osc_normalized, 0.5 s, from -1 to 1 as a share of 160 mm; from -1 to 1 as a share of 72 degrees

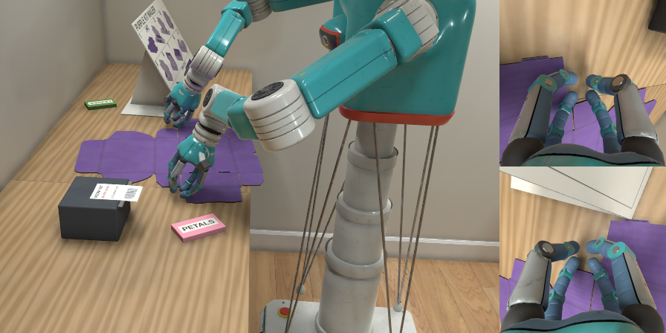R 541 -144 821, 47 -24 -85, -71 47 -52, 19, tips 0 -15 123, 15 0 123, 0 18 124, -15 0 123. L 460 243 819, 42 10 -90, 47 83 30, 19, tips 0 14 123, 18 0 125, 0 -18 124, -14 0 123. Base. Camera 281 1343 1433, 2 -89 -45, -100 -5 6

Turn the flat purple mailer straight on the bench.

[-0.001, -0.005, 0.022, 0.000, 0.000, 0.000, 0.36, 0.000, -0.081, 0.000, 0.078, 0.000, 0.001, 0.000, 0.070, -0.016, -0.078, 0.000, 0.001, 0.009, 0.002, 0.038, 0.000, 0.000, 0.000, 0.37, 0.000, 0.075, 0.006, 0.066, 0.000, -0.009, 0.000, -0.063, -0.012, -0.073, 0.000, -0.001, 0.000, 0.000, 0.000]
